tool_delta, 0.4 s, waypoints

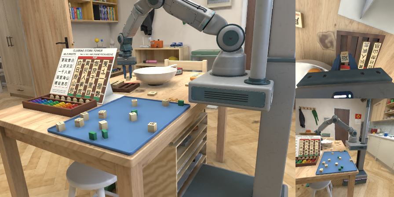R -133 251 1356, 1 100 0, -99 1 15, 23. Base. Camera 334, -1 28 96, 100 5 0

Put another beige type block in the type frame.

R462528510499499520490 B500500500
